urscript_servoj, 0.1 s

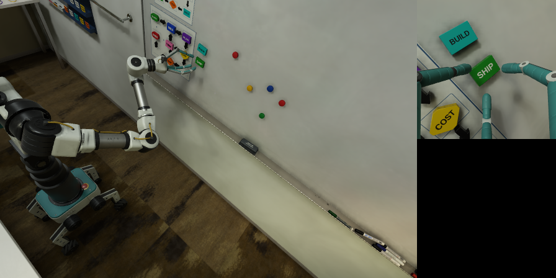R joints 66 27 -54 104 -22 -91 -139, 800 -235 1154, 89 -45 -5, -22 -35 -91, 54, tips 0 -33 199, 29 17 200, -29 17 199. Torso joints 254. Base. Camera 22 -830 1819, 55 26 -79, 63 -76 19
servoj([1.1567, 0.4737, -0.9455, 1.8147, -0.3773, -1.5838, -2.4247])
rq_move(176)
set_thumb([0.000, -0.033, 0.199])
set_index([0.029, 0.017, 0.200])
set_middle([-0.029, 0.017, 0.199])
set_torso([0.254])
set_base([0.000, 0.000, 0.0000])

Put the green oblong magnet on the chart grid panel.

servoj([1.1738, 0.4828, -0.9489, 1.7457, -0.3634, -1.5203, -2.4242])
set_base([0.000, 0.000, 0.0001])
